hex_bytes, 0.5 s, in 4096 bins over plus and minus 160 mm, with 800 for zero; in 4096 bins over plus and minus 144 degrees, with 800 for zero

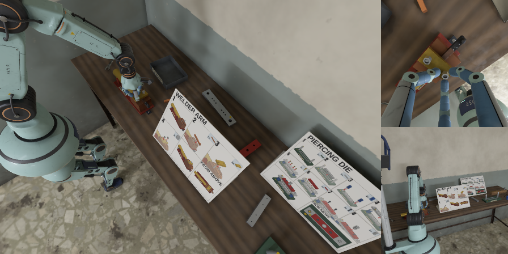R -227 824 623, 0 100 0, -58 0 -81, 21, tips 0 -18 146, 16 10 147, -16 10 147. Base. Camera 930, 5 88 48, 100 -6 0

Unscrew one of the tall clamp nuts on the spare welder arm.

800800800800800800FFF80086B8027A27CB7F685A7CA7FA800800800
